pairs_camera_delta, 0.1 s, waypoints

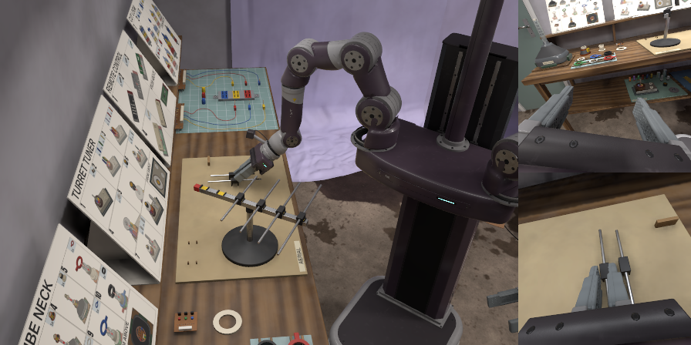R -67 10 1701, -74 57 34, -9 -59 80, 15. L 560 322 1180, -97 24 4, -3 -28 96, 94. Base. Camera 1075, 1 -80 -60

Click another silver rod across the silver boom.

R: rotation rx=+0.0 ry=+0.0 rz=+0.0 grip=+9 | L: position x=+0 y=+0 z=+0 | base forward=+0 left=+1 turn_left=+0.0
